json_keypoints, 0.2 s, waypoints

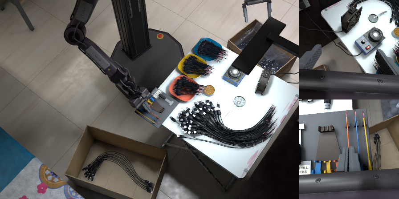R 433 -332 27, 54 9 -84, 18 -98 0, 1. L 522 356 282, 60 -34 -72, -49 -87 0, 110. Base. Camera 1133 -769 1794, -38 24 -89, 65 75 -7
{"right": {"points": [368.3, -343.4, 128.0, 430.7, -321.8, 27.2, 434.4, -342.4, 27.3]}, "left": {"points": [449.4, 397.4, 368.3, 489.7, 299.9, 281.8, 553.6, 413.0, 281.7]}, "base": [0.0, 0.0, 0.000]}

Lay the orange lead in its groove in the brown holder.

{"right": {"points": [368.9, -343.2, 140.3, 431.4, -321.9, 39.6, 435.1, -342.0, 39.7]}, "left": {"points": [449.3, 397.4, 368.4, 489.6, 299.9, 281.9, 553.6, 413.0, 281.8]}, "base": [-0.1, -0.1, 0.000]}
